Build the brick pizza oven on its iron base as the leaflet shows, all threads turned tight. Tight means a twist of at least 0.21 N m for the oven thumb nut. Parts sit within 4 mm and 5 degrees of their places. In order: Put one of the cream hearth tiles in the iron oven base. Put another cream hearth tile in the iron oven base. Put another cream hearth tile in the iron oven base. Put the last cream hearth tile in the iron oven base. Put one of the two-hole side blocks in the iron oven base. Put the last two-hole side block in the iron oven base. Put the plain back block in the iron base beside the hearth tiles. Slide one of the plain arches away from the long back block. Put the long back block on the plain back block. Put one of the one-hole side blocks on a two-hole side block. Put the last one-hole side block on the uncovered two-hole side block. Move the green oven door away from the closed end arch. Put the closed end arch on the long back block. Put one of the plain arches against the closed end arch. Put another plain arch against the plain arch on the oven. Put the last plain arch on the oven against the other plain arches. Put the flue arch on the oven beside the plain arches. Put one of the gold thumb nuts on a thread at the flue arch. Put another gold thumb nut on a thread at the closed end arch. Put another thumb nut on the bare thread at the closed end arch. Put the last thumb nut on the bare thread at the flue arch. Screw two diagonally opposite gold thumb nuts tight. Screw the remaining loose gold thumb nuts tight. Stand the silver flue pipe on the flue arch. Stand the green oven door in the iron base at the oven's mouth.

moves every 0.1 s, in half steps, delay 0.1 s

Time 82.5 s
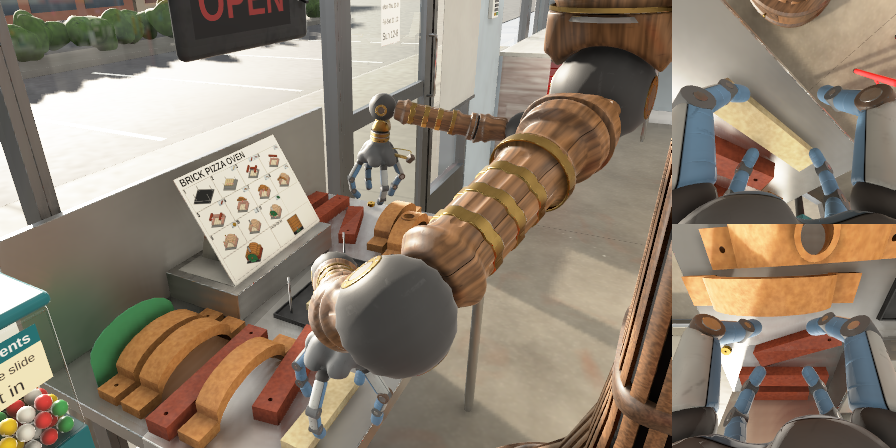C525 R525662647491599505404493474092t500444679i556500679m500556679r444500679e631606616 L496684439500600500587500450129t500574679i575500679m500426678r426500679e513569347

L499482502500504500500t500494500i494500500m500506500r506500500
L497468503500510500500t500489500i488500500m500512500r511500500
L495472502501520503500t500488500i488500500m500512500r512500500
L495482502501530503500t500488500i488500500m500512500r512500500
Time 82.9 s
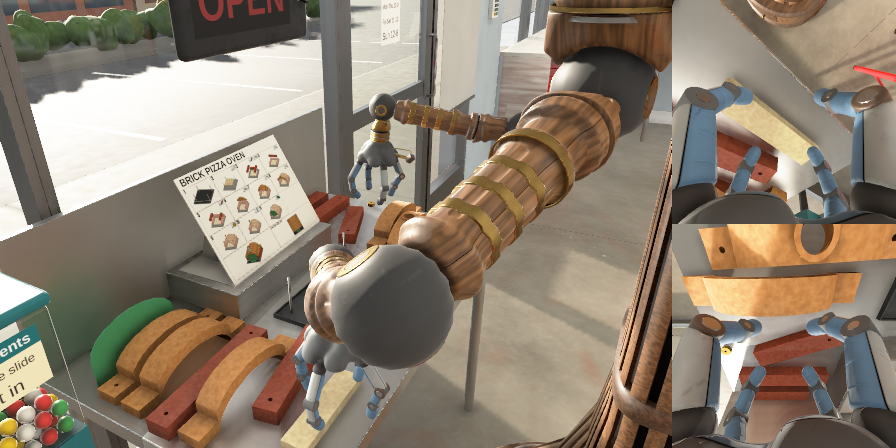C525 R525662647491599505404493474092t500444679i556500679m500556679r444500679e631606616 L495680440500600500582500443109t500565679i565500679m500436678r435500679e511565347

L492488503502534501500t500499500i498500500m500502500r502500500
L491490505502536501500t500495499i491500499m500508499r509500499
L491492507499536502500t500496500i496500500m500503500r504500500e472468520
L489496506499534502500i496500500m500504500r505500500
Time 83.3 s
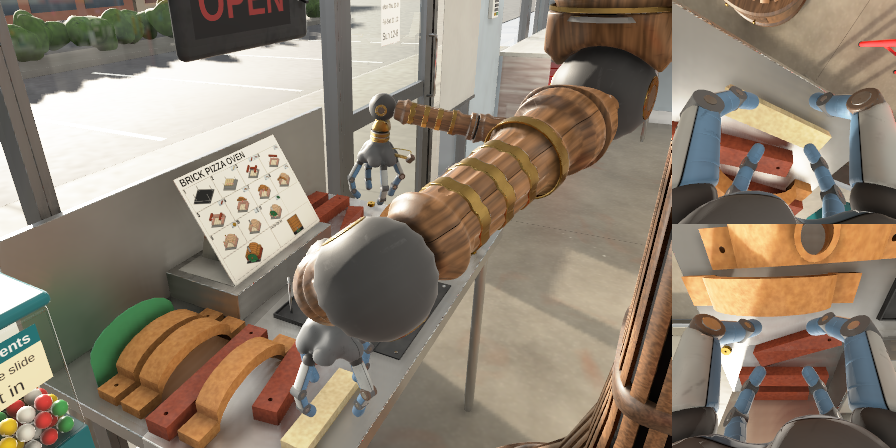C525 R525662647491599505404493474092t500444679i556500679m500556679r444500679e631606616 L492678441499600501564501423095t500558678i557500678m500443678r443500679e507558350

L489498506501534503500i497500500m500503500r503500500
L489498506501534503500t500494499i489500498m500511498r511500498
L489500506499534502500t500499500i498500500m500501500r502500500
L491504507499532502500t500501501i502500501m500497501r497500501
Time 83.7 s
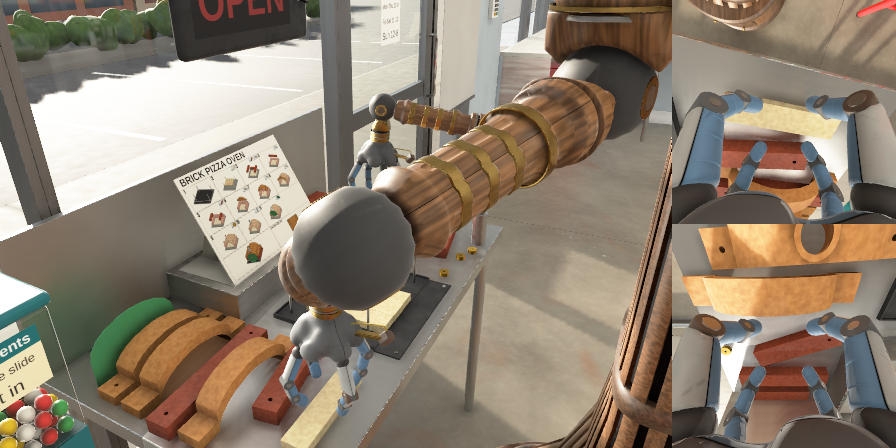C525 R525662647491599505404493474092t500444679i556500679m500556679r444500679e631606616 L489678443497600501541502409083t500553678i550500677m500450677r450500678e502553353

L491510507501526503500t500503501r494500501
L491516505502520501500
L495510502500510500500
hold
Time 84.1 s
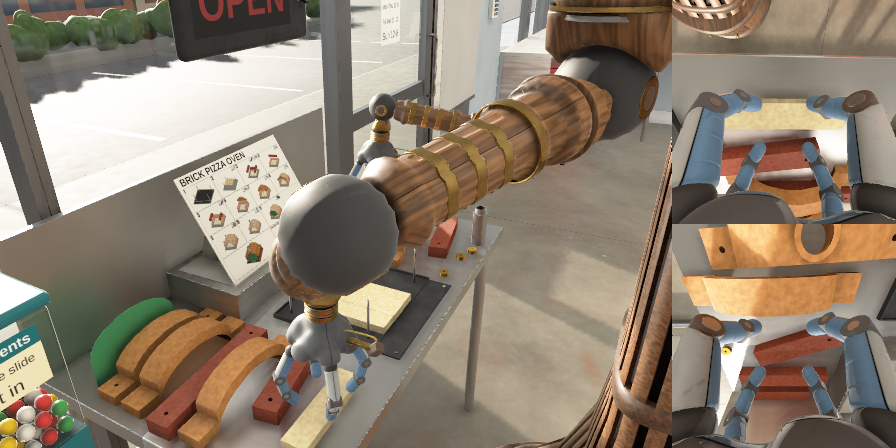C525 R525662647491599505404493474092t500444679i556500679m500556679r444500679e631606616 L487681444497600502526503404092t500556679i555500679m500444679r444500679e500552356

hold
hold
L502516501
L501532503e490520518
L501536503500502500500e489522519
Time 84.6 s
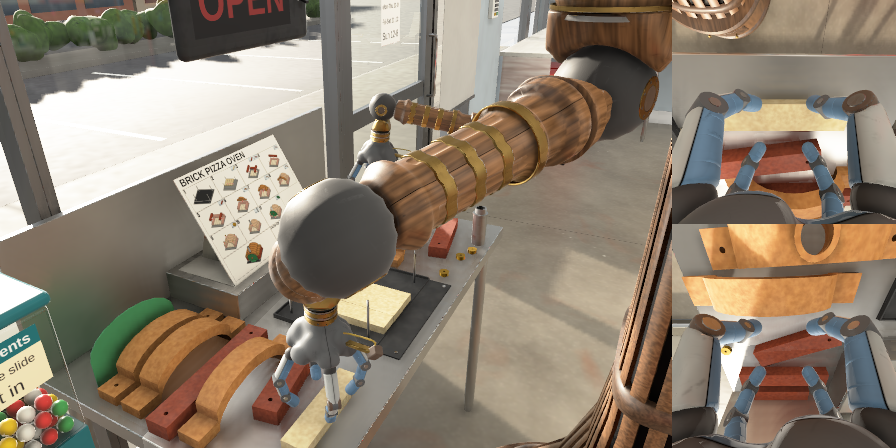C525 R525662647491599505404493474092t500444679i556500679m500556679r444500679e631606616 L487683444497600502527503404092t500556679i555500679m500444679r444500679e500554356

L501532503e494524515
L500526500e498524510
L503520499
L503510499
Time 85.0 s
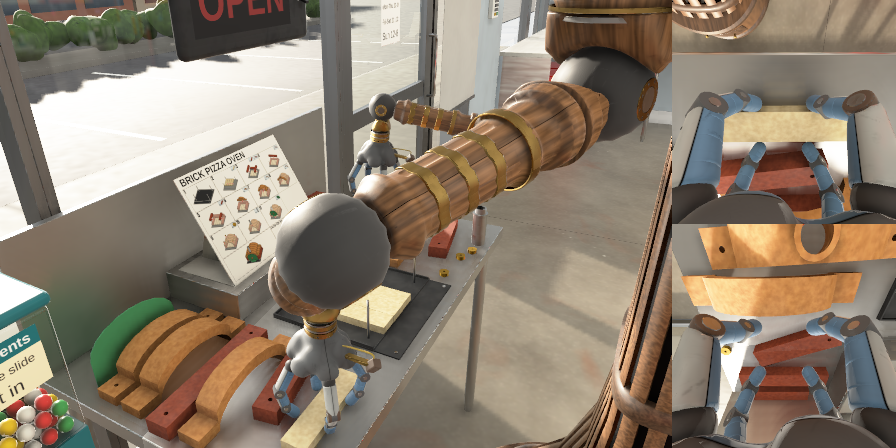C525 R525662647491599505404493474092t500444679i556500679m500556679r444500679e631606616 L487690444497600502526502403092t500556679i555500679m500444679r445500679e499558359

hold
Lt500495500i495500500m500505500r505500500
hold
Lt500495500m500505500r505500500
Lt500500499i501500500m500505500r505500500
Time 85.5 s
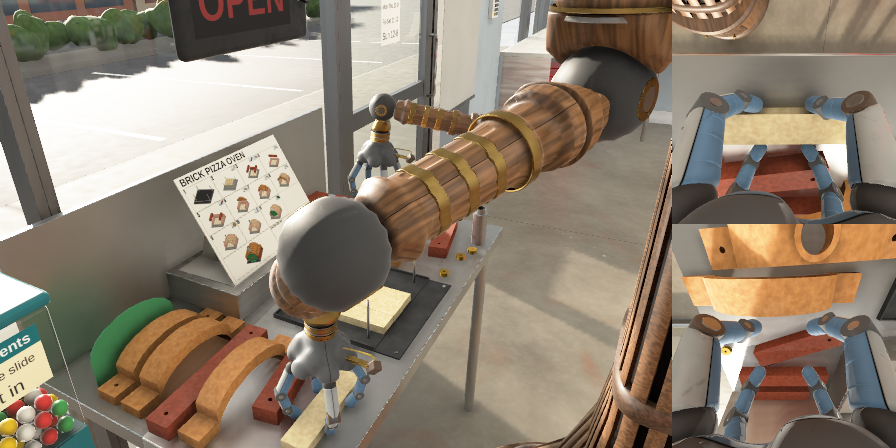C525 R525662647491599505404493474092t500444679i556500679m500556679r444500679e631606616 L487691444498600502526502403086t500553679i553500679m500448679r448500679e499559359

Lt500501500m500505500r505500500
Lm500505500r505500500
Lm500499500r505500500
Lt500497499i496500499m500504499r503500499
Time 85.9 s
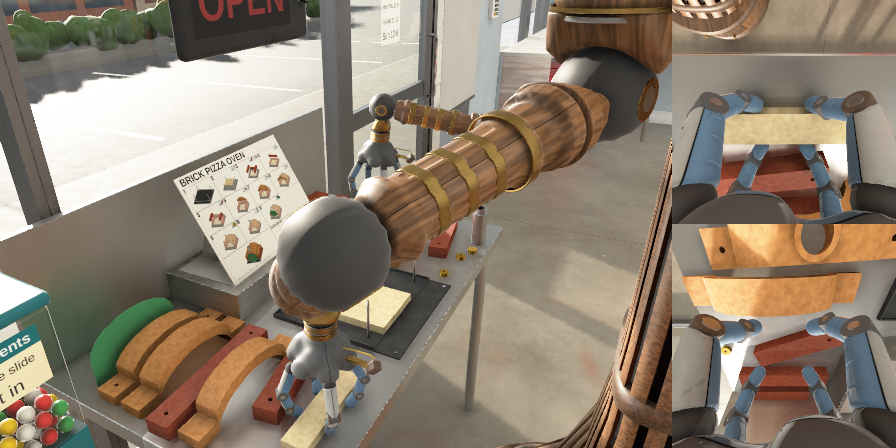C525 R525662647491599505404493474092t500444679i556500679m500556679r444500679e631606616 L487691444497600501526502403082t500554679i553500679m500452679r453500679e499559359

L503502499t500492498i488500498m500511497r509500497
Lt500487496i482500495m500517494r515500494
L502490501i483500495m501517494r516501494
L502470501t500488497i485499496
L502442501i486497496r515503495
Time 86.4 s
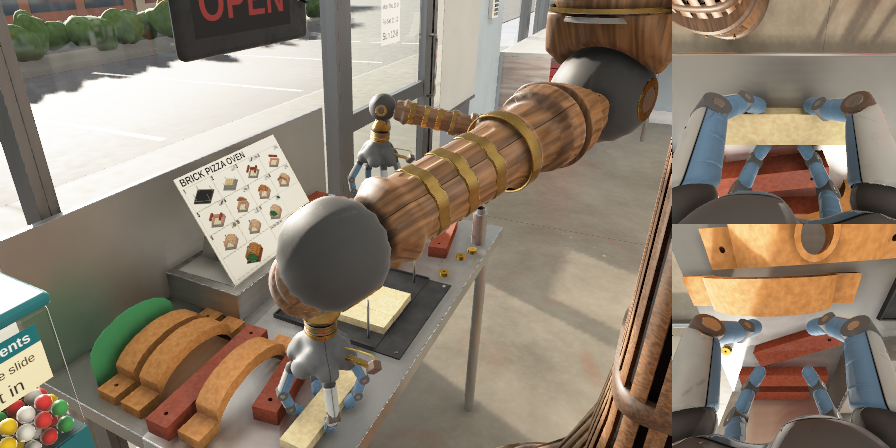C525 R525662647491599505404493474092t500444679i556500679m500556679r444500679e631606616 L487690444497600502526502403076t500551678i549502678m499455678r455499678e499559359

L503416499
L503402499499498502500m503514495r515504495
L503394503500494500500e498424495
L508402521500488500500i485496496e491436507
